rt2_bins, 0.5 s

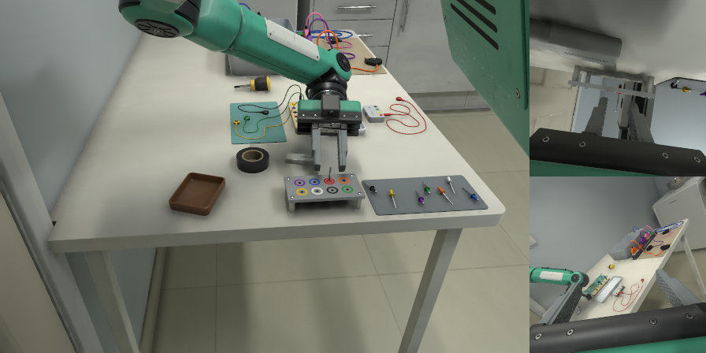R 611 -251 209, 55 83 -7, 76 -53 -38, 110. L 399 169 54, -92 -2 -40, 2 -100 0, 31. Camera -197 226 447, 81 7 -58, 9 -100 0

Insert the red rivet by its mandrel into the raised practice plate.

0 128 128 128 128 128 128 0 163 129 164 128 129 128 0
